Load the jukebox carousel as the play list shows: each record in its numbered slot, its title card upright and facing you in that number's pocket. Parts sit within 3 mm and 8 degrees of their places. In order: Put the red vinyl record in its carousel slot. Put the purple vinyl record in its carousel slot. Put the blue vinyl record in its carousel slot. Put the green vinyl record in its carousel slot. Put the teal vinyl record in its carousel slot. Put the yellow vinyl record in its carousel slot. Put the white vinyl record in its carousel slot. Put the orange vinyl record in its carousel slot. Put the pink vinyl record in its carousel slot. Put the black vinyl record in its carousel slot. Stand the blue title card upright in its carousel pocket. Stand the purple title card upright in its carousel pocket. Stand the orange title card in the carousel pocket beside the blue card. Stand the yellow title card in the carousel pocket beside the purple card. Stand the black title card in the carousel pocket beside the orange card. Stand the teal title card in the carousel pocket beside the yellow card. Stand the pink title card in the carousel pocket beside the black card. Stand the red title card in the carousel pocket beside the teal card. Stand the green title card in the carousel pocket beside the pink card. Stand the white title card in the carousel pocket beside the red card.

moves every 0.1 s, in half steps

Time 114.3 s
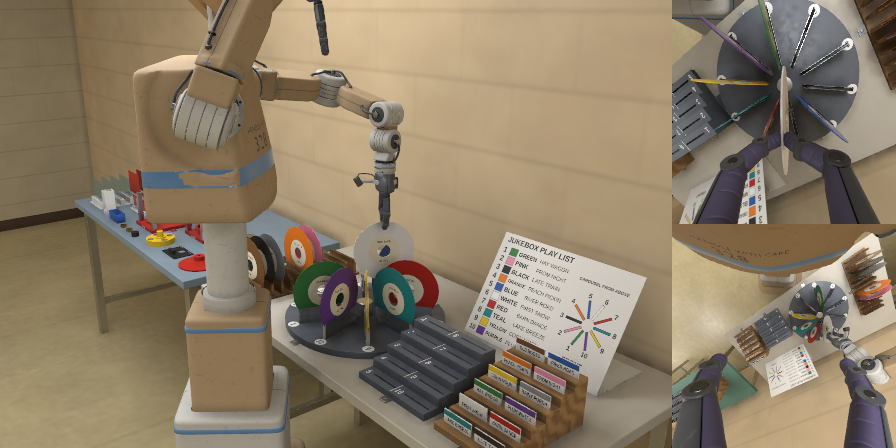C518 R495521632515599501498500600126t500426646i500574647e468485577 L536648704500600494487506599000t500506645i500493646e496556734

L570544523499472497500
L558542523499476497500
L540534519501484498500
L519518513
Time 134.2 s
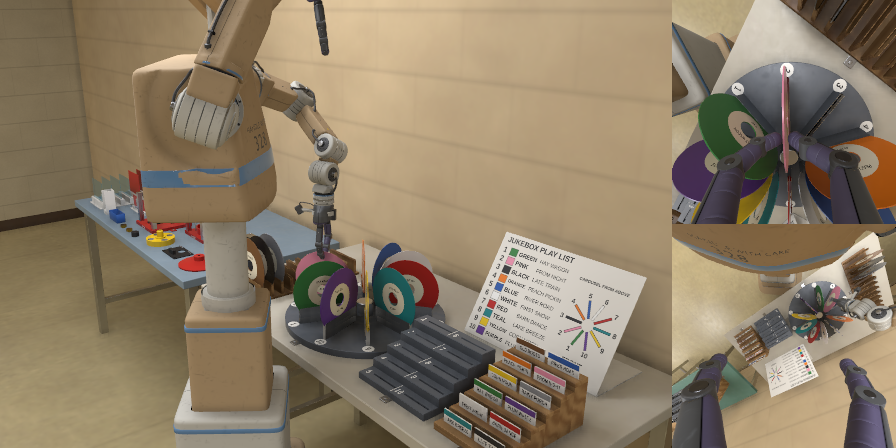C518 R495521633515599501498500600126t500426646i500574647e469484577 L491670710498600495531506595010t500515645i500488646e471566750

L493456502t500505500i500493500
L487442506500502500500
L467436523500506500500
L445438539500512500500
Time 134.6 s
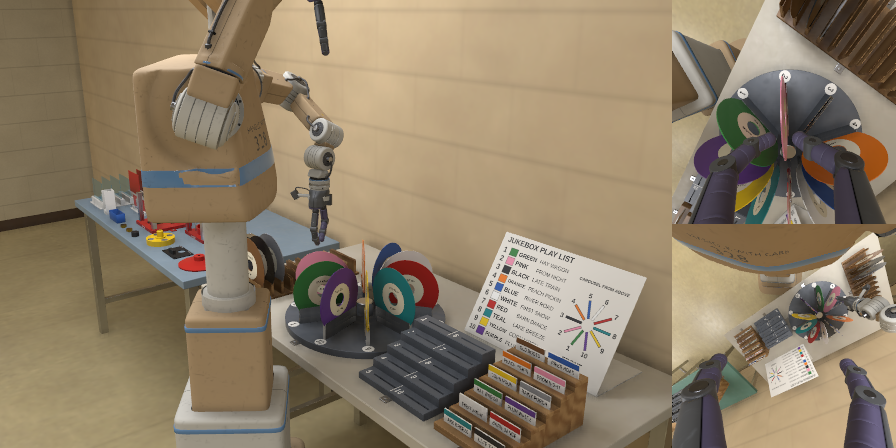C518 R495521632515599501498500600126t500426646i500574647e469484577 L487659713498600495533505594018t500518646i500483646e466560754

L428454552500518500500
L419472560500522500500
L416494563500524500500
L418508564502526501500
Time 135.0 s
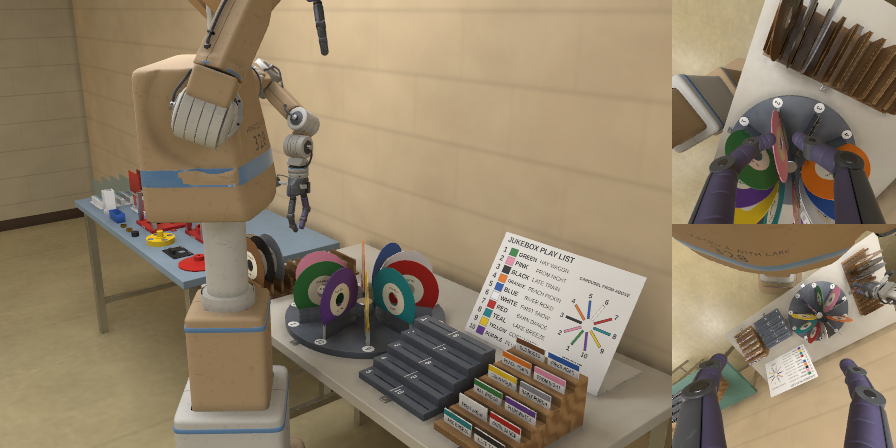C518 R495521633515599501498500600126t500426646i500574647e469484577 L471655726498600495548505588018t500518646i500483646e446551760

L421520561502526501500
L421528562500528500500
L421528562500530500500e444476498
L421526561500532500500e453482495
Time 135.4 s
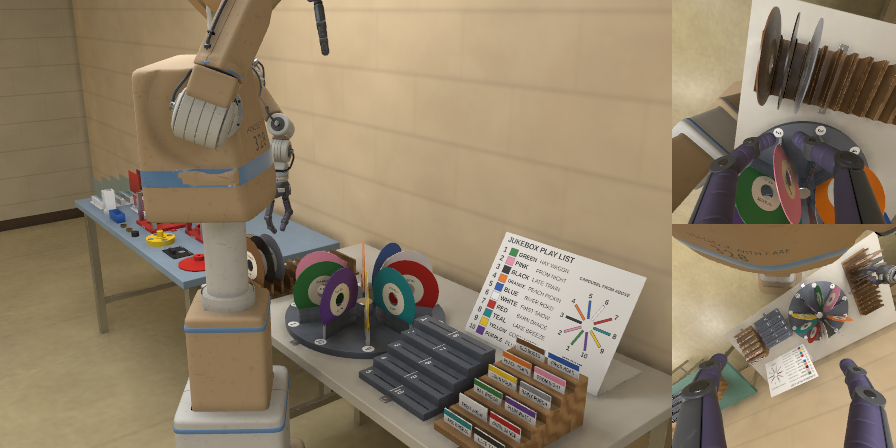C518 R495521632515599501498500600126t500426646i500574647e469484577 L455661740496600496564506576018t500518646i500483646e432545760

L422524559501534498500
L424524559501534498500
L438520547502528501500
L458514533502518501500
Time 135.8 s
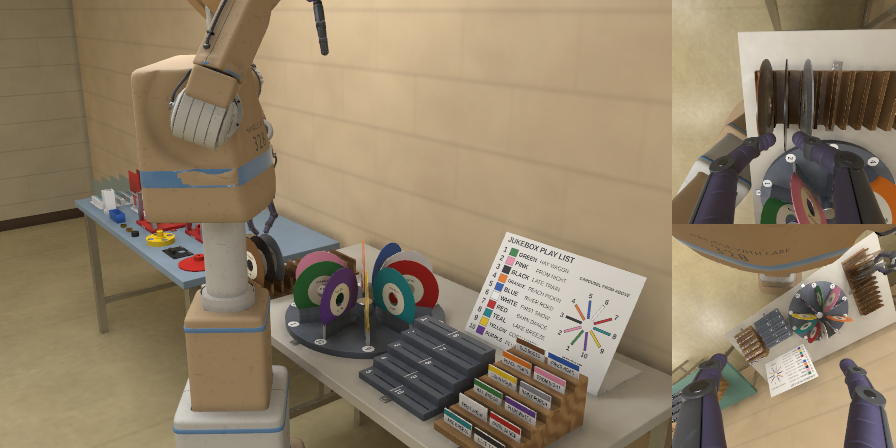C518 R495521633515599501498500600126t500426646i500574647e469485577 L441666751495600497579506561018t500518646i500483646e427543759

L476506515500510500500
L491500503501504498500
hold
hold
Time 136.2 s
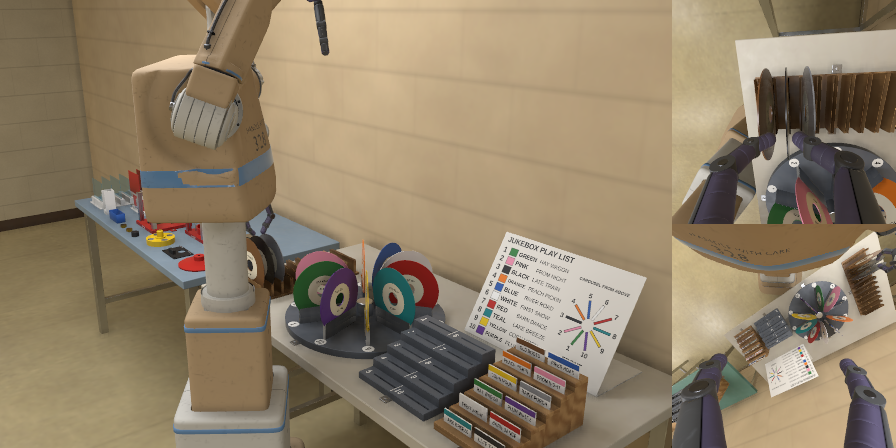C518 R495521632515599501498500600126t500426646i500574647e469485577 L439667752496600497581505558018t500518646i500483646e427543759

L501514498t500496500i500505500
L502530501e540528507
L502532501t500496500i500505500e544528508
L499522497t500496500i500505500e530522504
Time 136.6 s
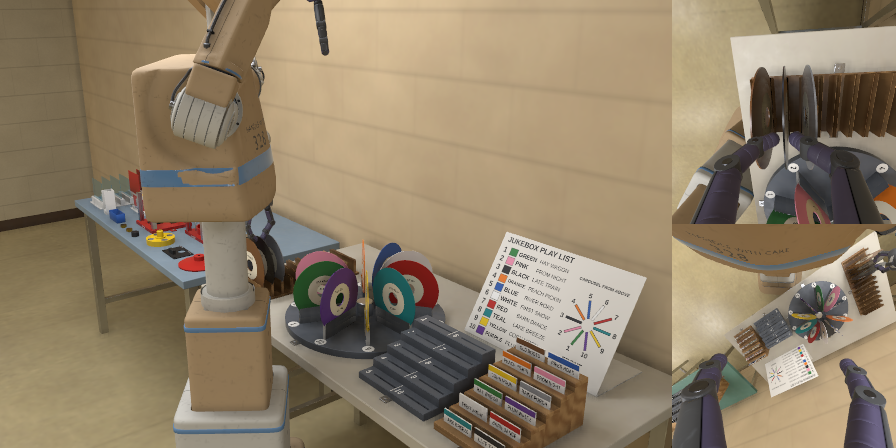C518 R495521633515599501498500600126t500426646i500574647e469484577 L440673753496600497581505559009t500513646i500488647e433546760

L499512497t500496500i500505500e518514504
Lt500496500i500505500
L497496497t500496500i500505500
Lt500496500i500505500
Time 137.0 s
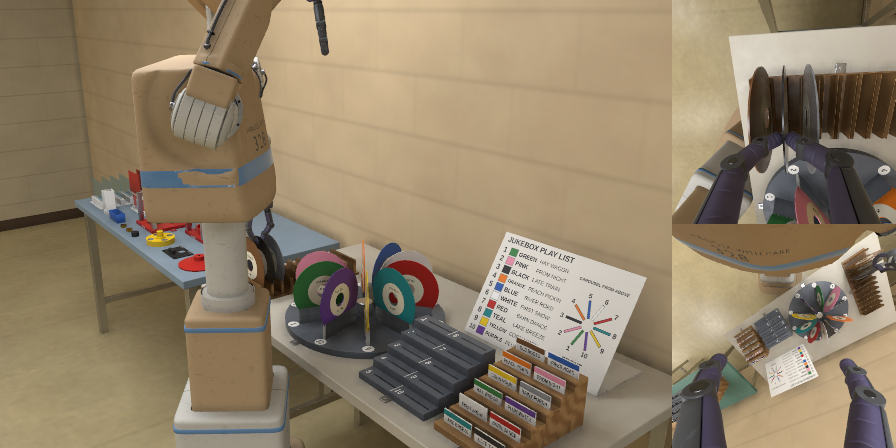C518 R495521632515599501498500600126t500426646i500574647e469485577 L440674753496600497581505559000t500509646i500492647e435548760

Lt500500499i500502499
L499498497t500495497i500510495
Lt500489494i500518490
Lt500484492i500522487
Lt500485493i500521488
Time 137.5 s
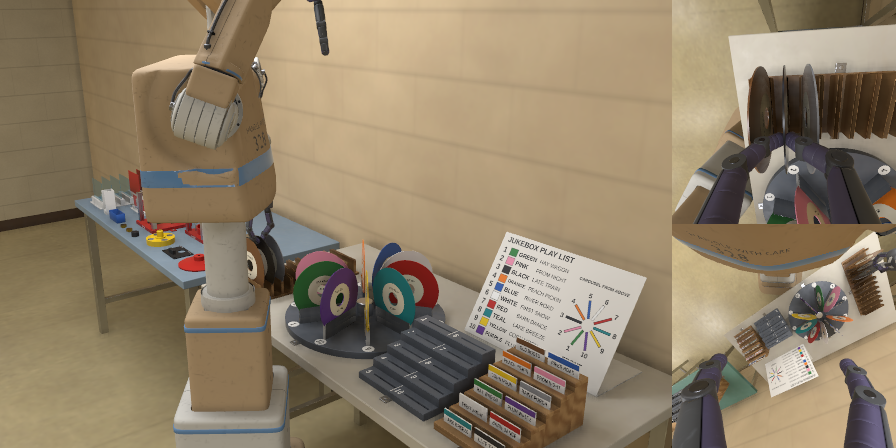C518 R495521633515599501498500600126t500426646i500574647e469485577 L440674753496600497581505559000t500508645i500495646e435548760

hold
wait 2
L499484497
L499468497
L497444497
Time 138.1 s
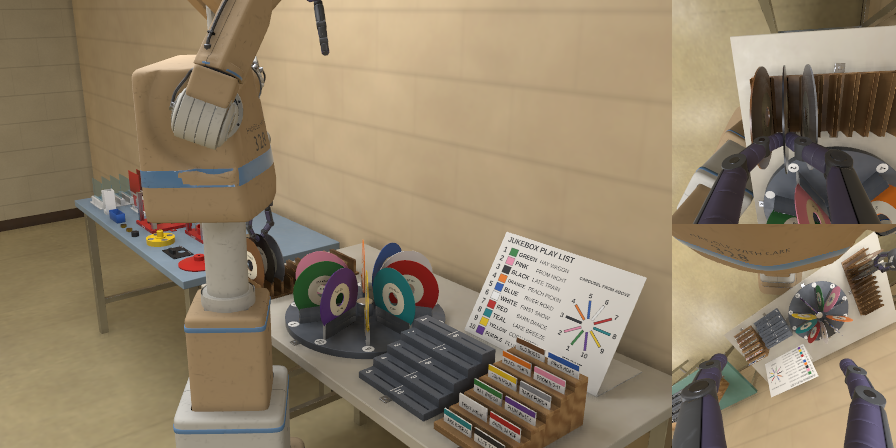C518 R495521633515599501498500600126t500426646i500574647e469485577 L440671753496600497581505559000t500507645i500495646e433545760

L499426497
L500408494
L504396489499500502500
L510388482e445430469
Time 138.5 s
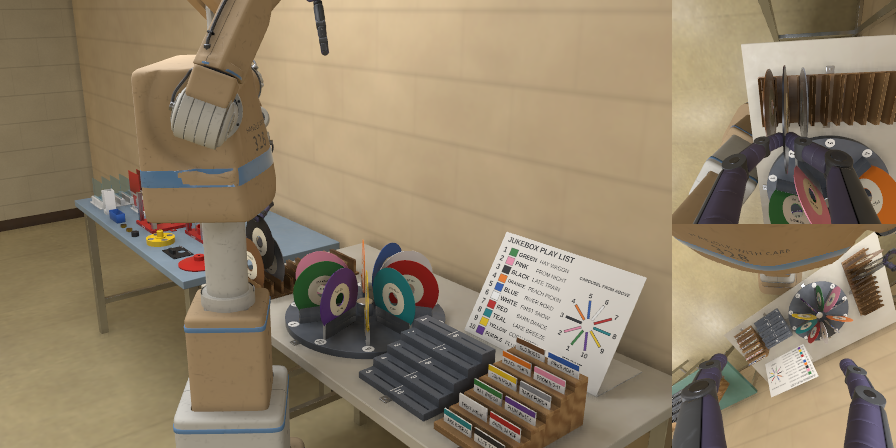C518 R495521633515599501498500600126t500426646i500574647e469485577 L441653752496600497581505559000t500507645i500495646e421531757

L523390476e457440469
L541394471
L557408468
L578434467
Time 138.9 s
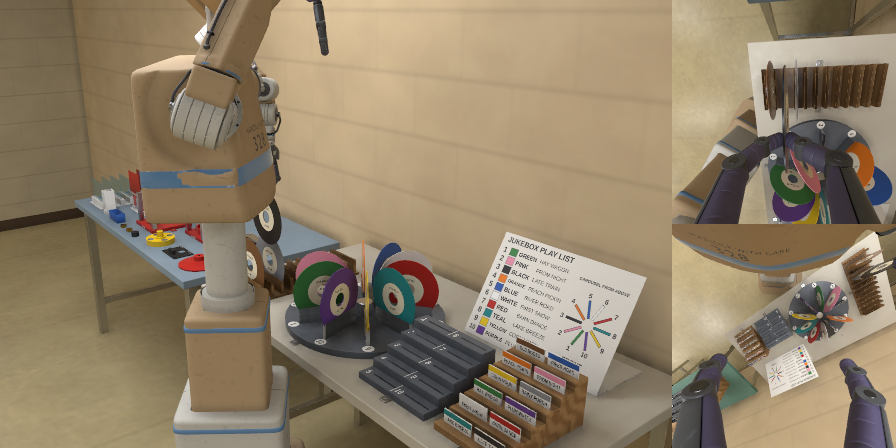C518 R495521632515599501498500600126t500426646i500574647e469485577 L449632746496600498581505558000t500507645i500495646e416521752

L593466467
L604500465
L605528463
L597546460
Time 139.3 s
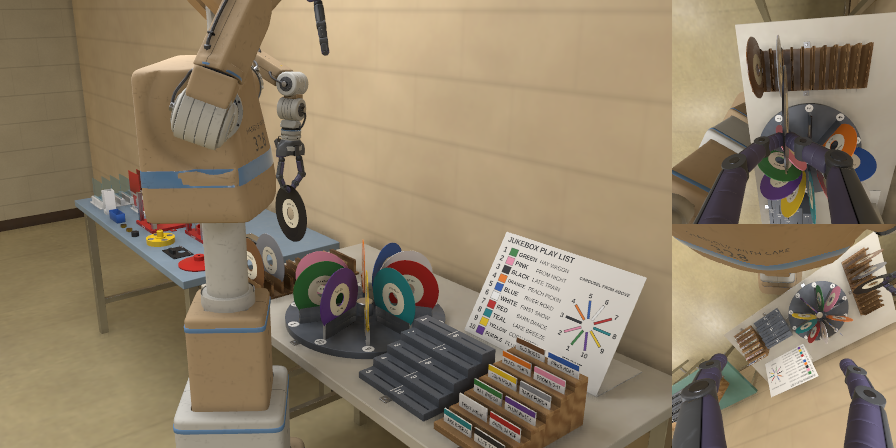C518 R495521633515599501498500600126t500426646i500574647e469485577 L469631740495600497581506559000t500507645i500495646e431531758

L591556460
L585562460500500500500
L583568460
L581572459e586598475
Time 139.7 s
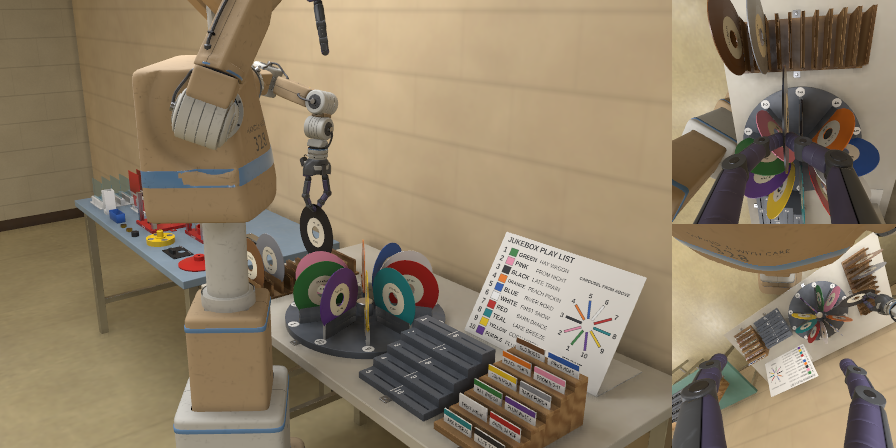C518 R495521633515599501498500600126t500426646i500574647e469485577 L488645732494600496581507559000t500507645i500495646e450554759

L576568462e580574469
L563556468503500499500e569550470
L544538476e550528476
L523518487
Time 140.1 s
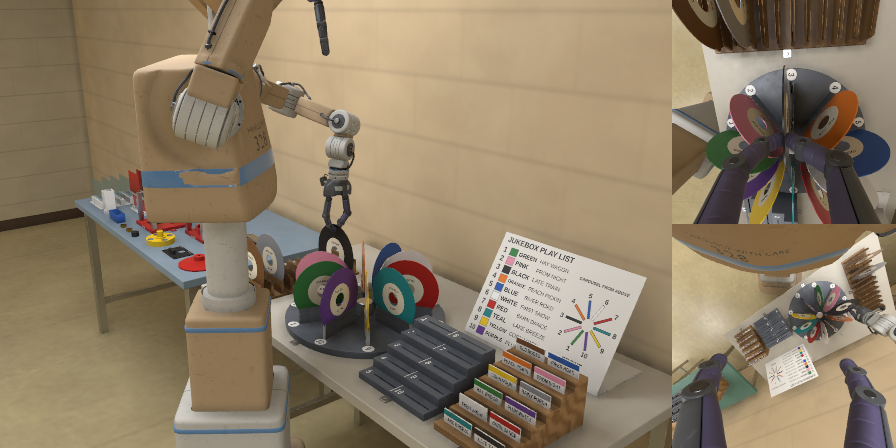C518 R496521632515599501498500600126t500426646i500574647e469484577 L501657725494600496581508559000t500507645i500495646e464566753

hold
hold
hold
hold
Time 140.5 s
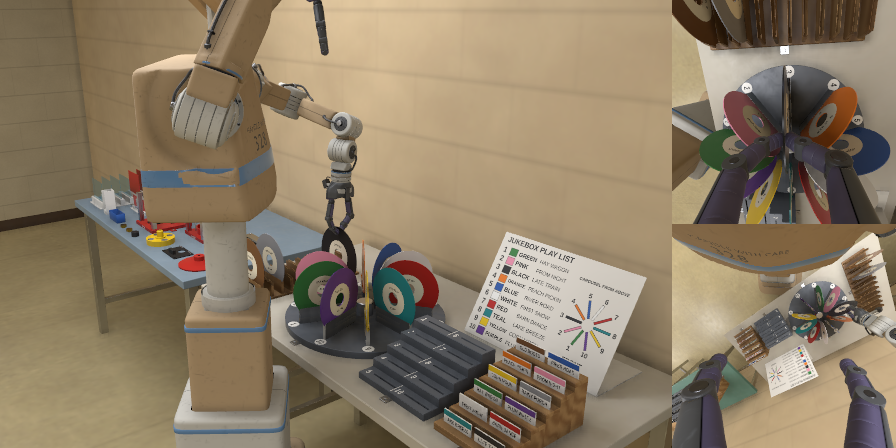C518 R495521633515599501498500600126t500426646i500574647e468484577 L502658725495600496581507559000t500507645i500495646e465567753

hold
L498506499501500498500
L498514499
L498518499
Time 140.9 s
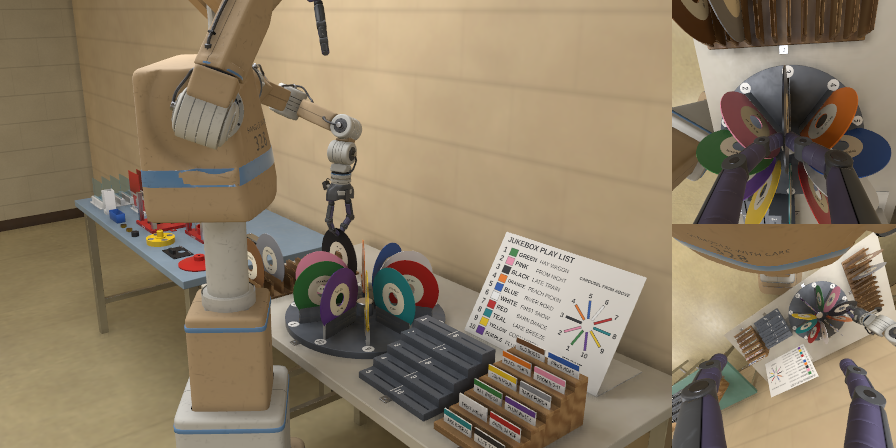C518 R495521632515599501498500600126t500426646i500574647e469484577 L502660725495600497581506559000t500507645i500495646e465567753

L499522497
L499528497
L497534497
L499534497
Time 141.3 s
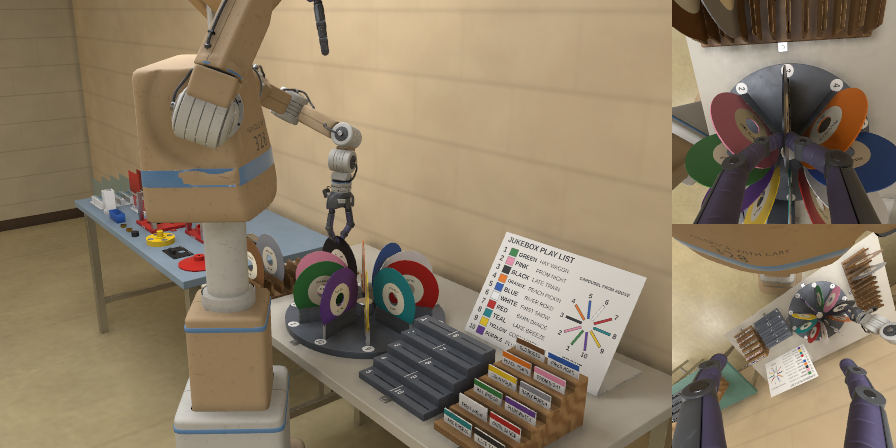C518 R495521633515599501498500600126t500426646i500574647e469484577 L502666725495600497581506559000t500507645i500495646e466570751

L498532499
L497520497
L497504497
hold
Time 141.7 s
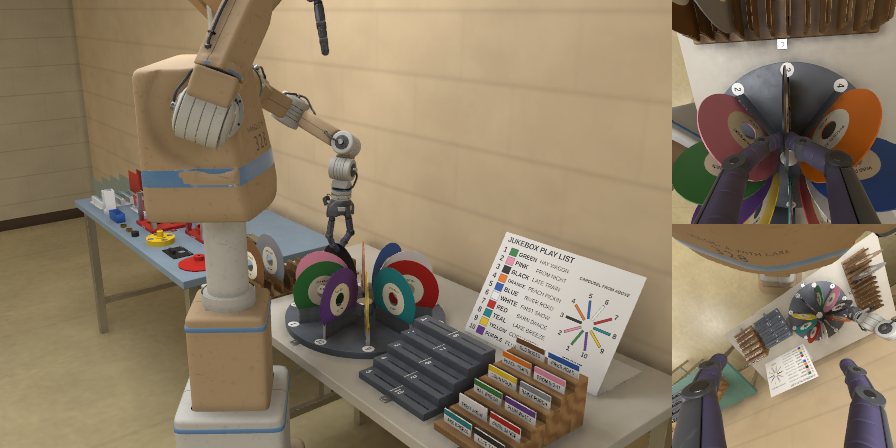C518 R495521633515599501498500600126t500426646i500574647e469484577 L502671725495600496581506559000t500507645i500495646e466573750

hold
Rt500512500i500488500 L498498499t500493497i500511495
Lt500499500i500501500
Rt500511499i500489499 Lt500502500i500498500
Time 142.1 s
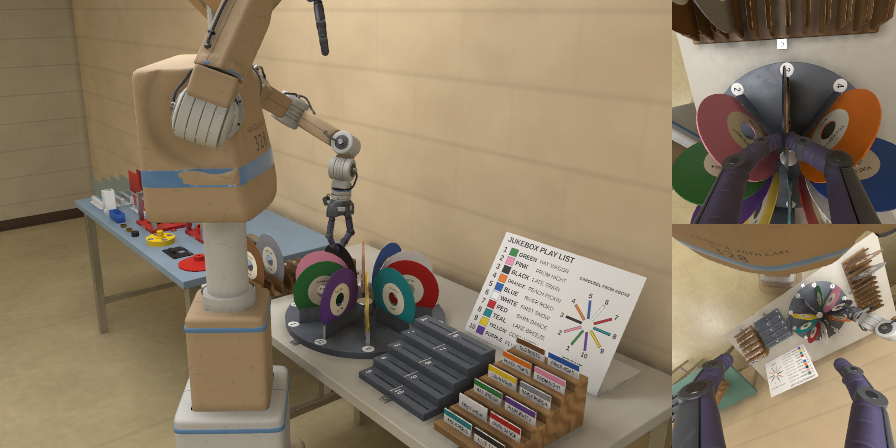C518 R495521632515599501498500600112t500435647i500564647e469484577 L502671725495600497581506559000t500508645i500494646e466573750

Rt500507499i500490499 Lt500504500i500496500
Rt500506500i500489500 L499490497t500511500i500488500
Rt500505500i500488500 L497478497t500524500i500475500
Rt500506500i500488500 L499462497t500522500i500476500
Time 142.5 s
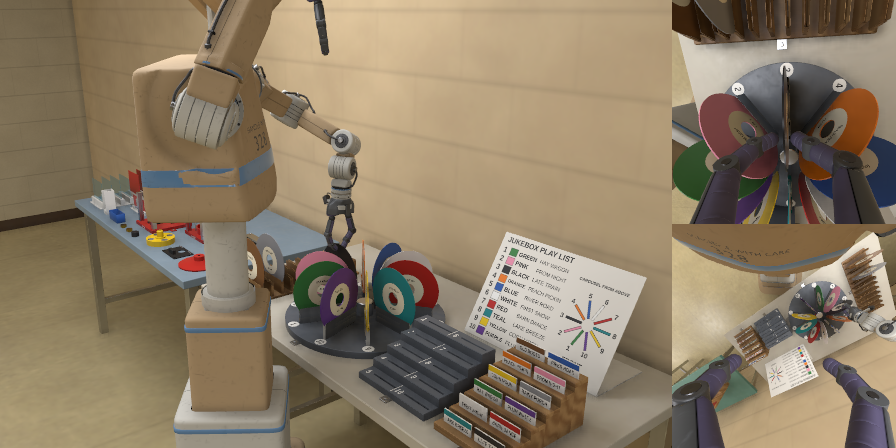C518 R495521633515599501498500600092t500444646i500552647e469484577 L502669725495600497581506559022t500521646i500482647e466572751

Rt500507500i500488500 L497448497t500514500
Rt500508500i500488500 L498430493
Rt500508500i500488500 L497416491e499458515
Rt500508500i500488500 L496412488e504454512
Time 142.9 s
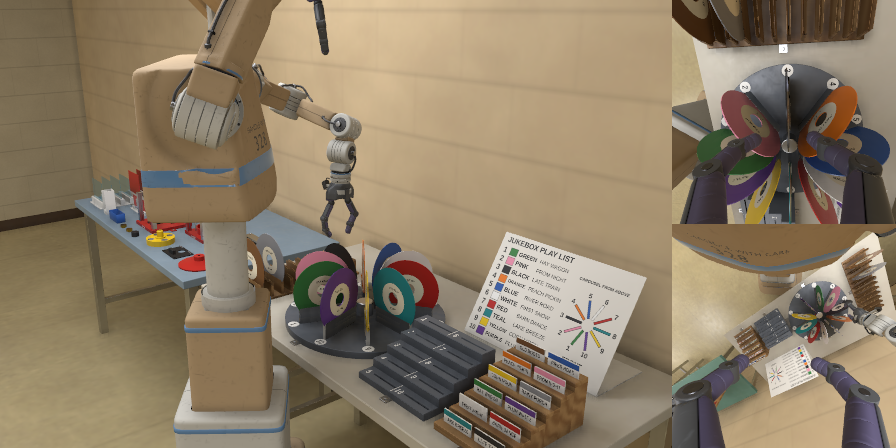C518 R495521633515599501498500600068t500453646i500537647e469484577 L502656725496600497581505559052t500534646i500466646e465565753

Rt500508500i500488500 L494414485e505454510
Rt500508500i500488500 L494428485e506460506
Rt500511500i500488500 L495450490e505470504
Rt500512500i500495500 L496474494
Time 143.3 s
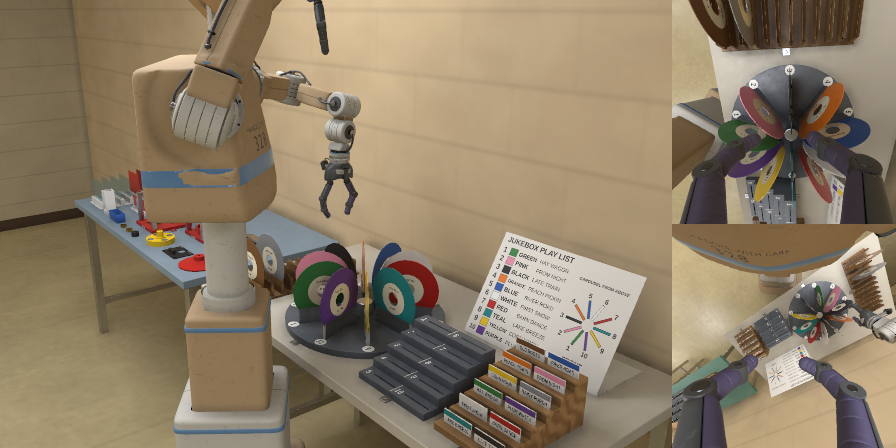C518 R495521632515599501498500600043t500464646i500523647e469484577 L502642723496600497581505559052t500534646i500466646e466557755

Rt500512500i500495500 L497490497
Rt500512500i500496500
Rt500503500i500498500
Rt500506498i500487496
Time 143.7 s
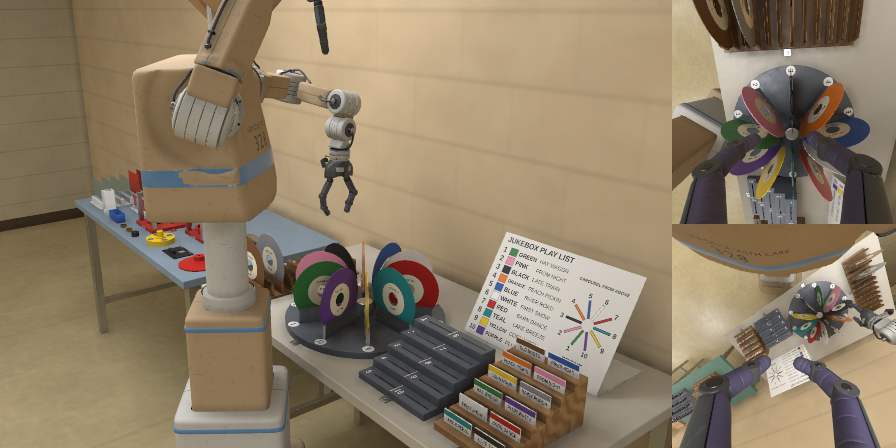C518 R495521633515599501498500600025t500477646i500518647e469484577 L501641723495600497581506559052t500534646i500466646e466557755

Rt500505500i500499500 L497496497
R496498494t500507498i500492497
R494496492t500502501i500505502
R494496492
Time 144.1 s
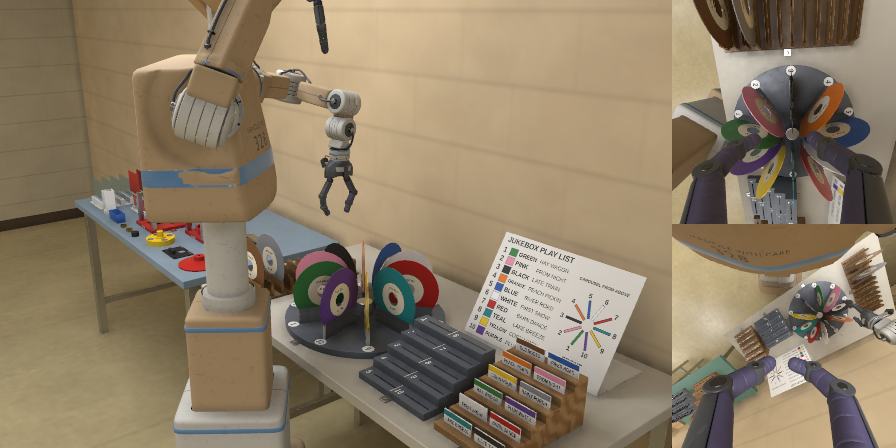C518 R495521632515599501498500600013t500483645i500512645e468484577 L501641722495600497581506559052t500534646i500466646e466557755

R494498494
hold
Ri500501500
hold
R497500497501502503500
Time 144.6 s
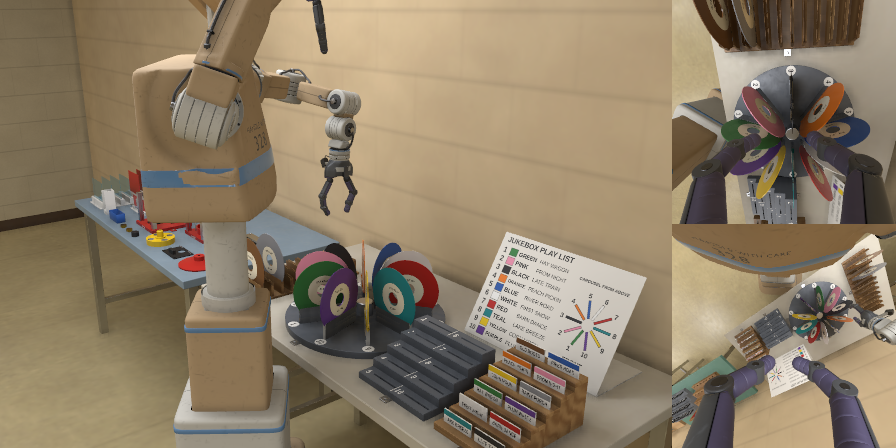C518 R495521632515599501498500600019t500482646i500517647e468484576 L501641723495600497581506559052t500534646i500466646e466557755

R497500495506506508500
R498502493511510518500
R497502491516518528500
R499502489521526538500
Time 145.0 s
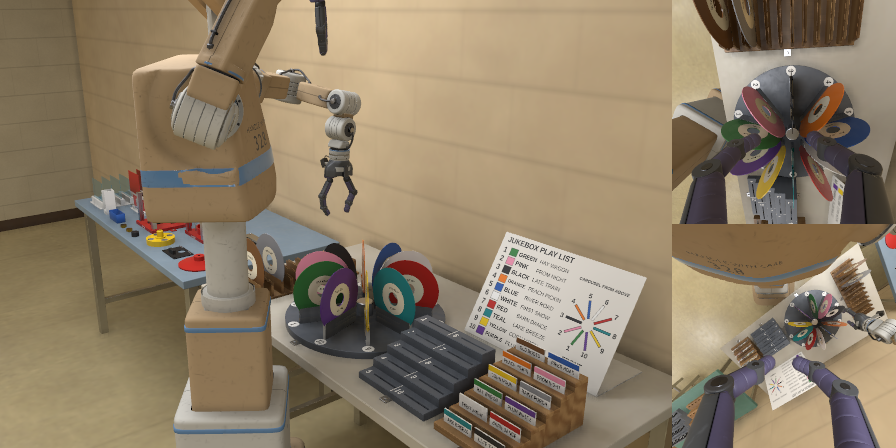C518 R494521632503600507506493600019t500482646i500517647e473484573 L501641723495600497581506559052t500534646i500466646e466557755

R501502490526534550500e558514445
R508500488529540560500e567522431
R518498485528546568500e574532421
R529496482528554576500
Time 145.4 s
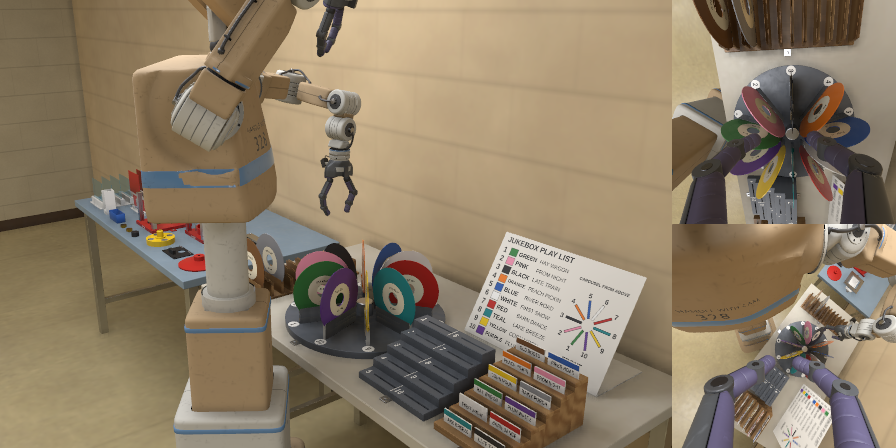C518 R496522630468590530539484591019t500482646i500517647e485488558 L501641722495600497581506559052t500534646i500466646e466557755

R543500478526560582500
R561508469522566587500
R576524460516572592500e563594379
R588544449511574596500e548610373
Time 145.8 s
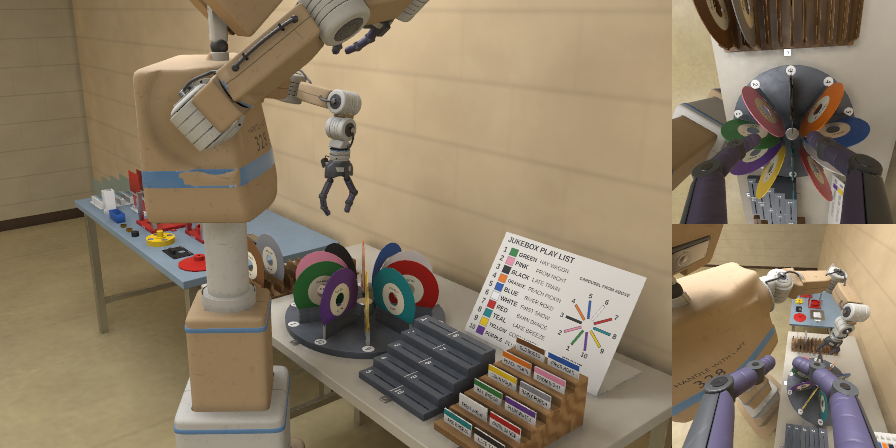C518 R508523626444553564579510561019t500482646i500517647e500503536 L502641722495600497581506559052t500534646i500466646e466557755

R594574436504578598500e532624370
R594604424496578597500e507626376
R584638410486578601500e482634376
R562664400479574596500e454628382
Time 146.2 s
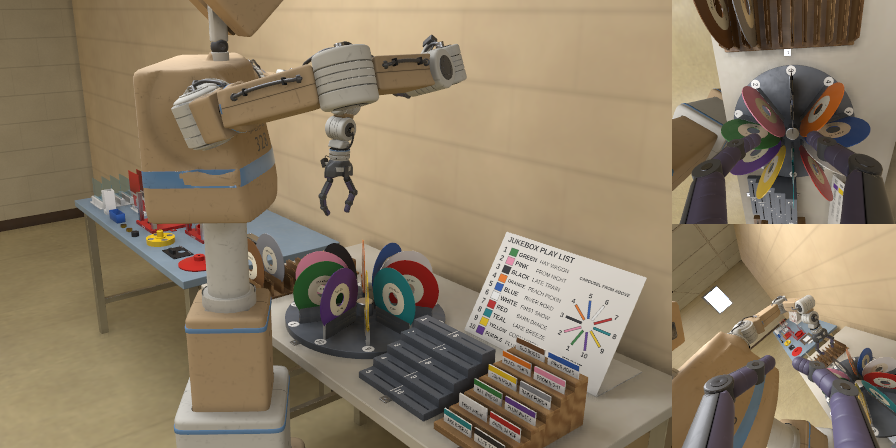C518 R528543612463519591572568515019t500482646i500517647e502529509 L501641722495600497581506559052t500534646i500466646e465556755

R533694387471574596500e429618388
R499710375463570593500e406600400
R462718366456566589500e390572411
R430714359449562584500e387548427
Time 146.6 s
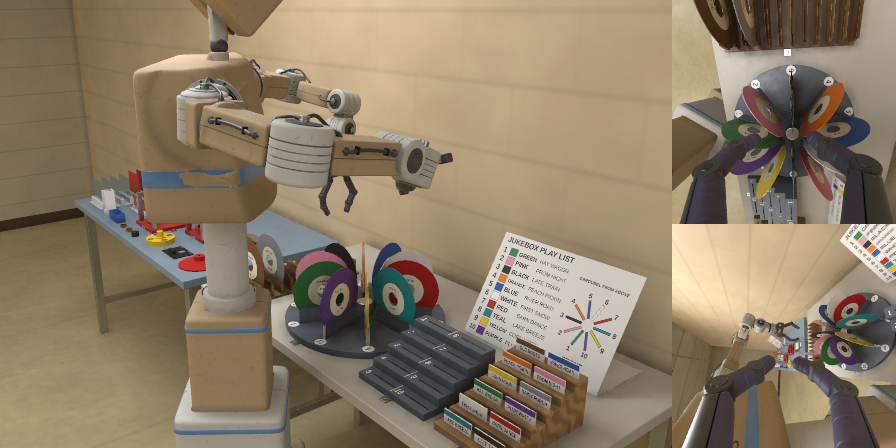C518 R531586587498528596508596472019t500482646i500517647e483551487 L501641722495600497581506559052t500534646i500466646e465556755

R406706349444564583500e379528439
R393690337437566576500e383508453
R384670321432570573500
R377648308430574567500
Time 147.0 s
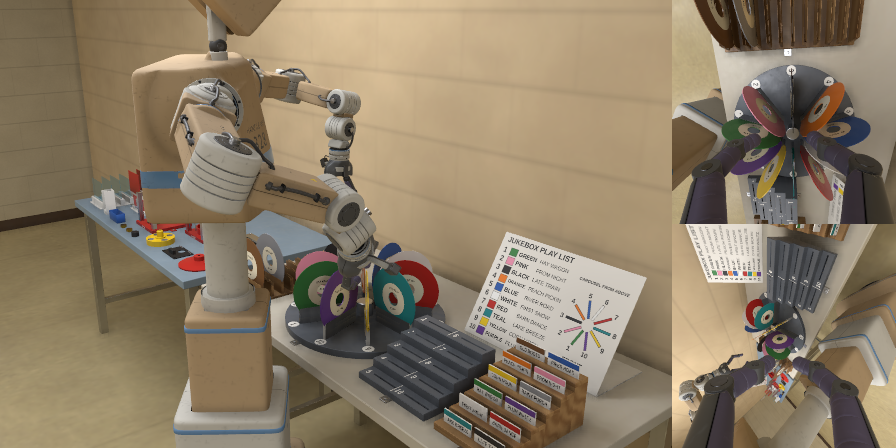C518 R510627553512568572440563451019t500482646i500517647e458553476 L501641722495600497581506559052t500534646i500466646e465556755

R376616308429574557500
R383578325435566544500
R391550344440558535500
R401530365447550527500
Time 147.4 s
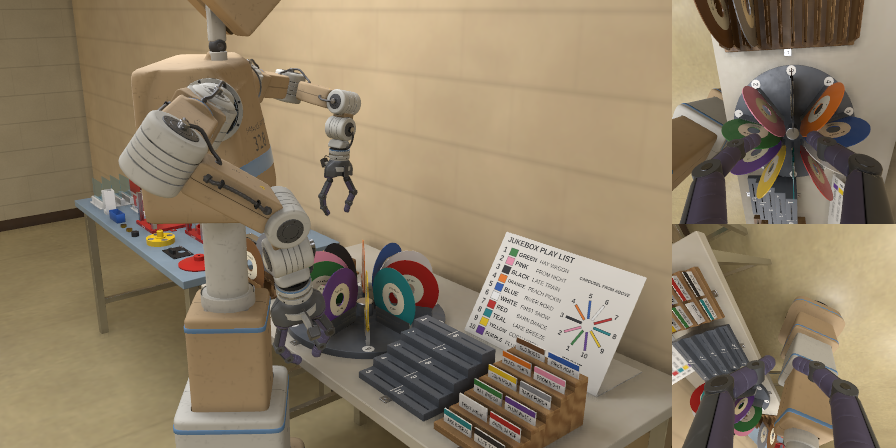C518 R484647515508596528405516473019t500482646i500517647e441545474 L501641722495600497581506559052t500534646i500466646e466557755

R418512389456540519500
R437502416466530514500
R457498444476520509500
R476498469486510504500
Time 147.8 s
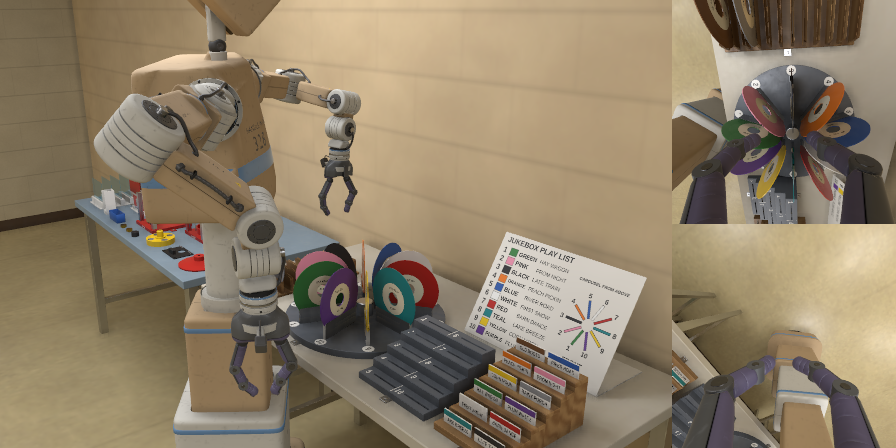C518 R470649495501600503400501494019t500482646i500517647e435541475 L501641722495600497581506559052t500534646i500466646e466557755

R491498489493504502500
hold
hold
hold
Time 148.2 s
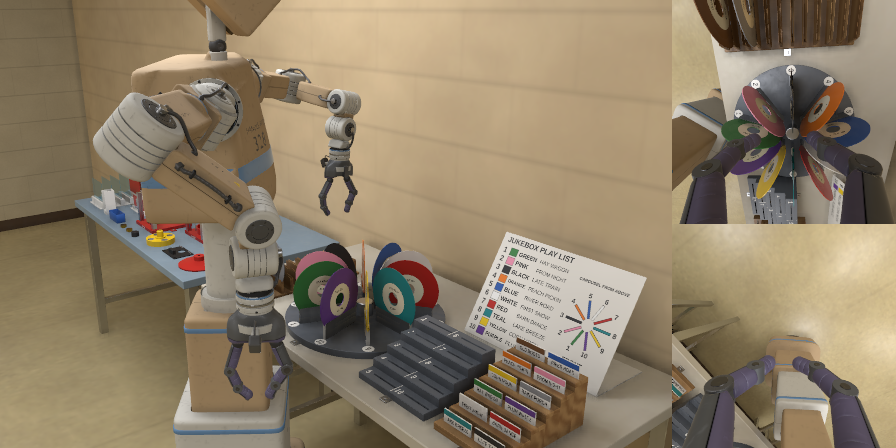C518 R469649493499600500400499495019t500482646i500517647e435541475 L501641722495600497581506559052t500534646i500466646e466557755

hold
R499498502
R503498505
hold
R499498504
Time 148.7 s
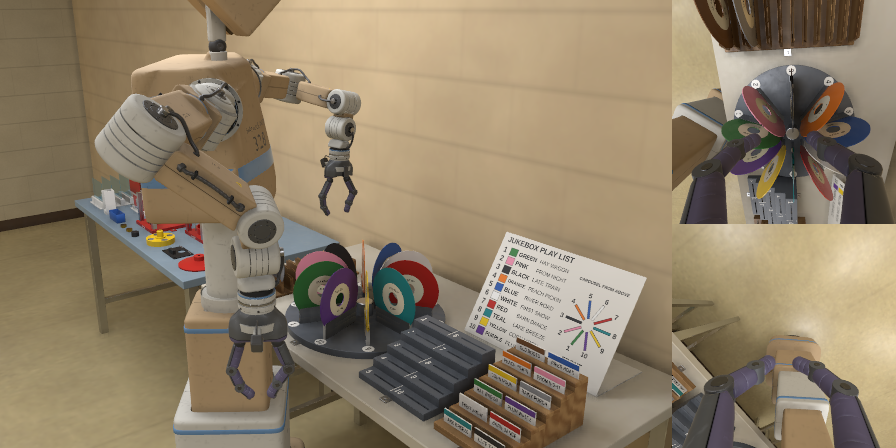C518 R469649494500600500400500495019t500482646i500517647e435541475 L501641722495600497581506559052t500534646i500466646e466557755

hold
hold
hold
B500499504
B501496513
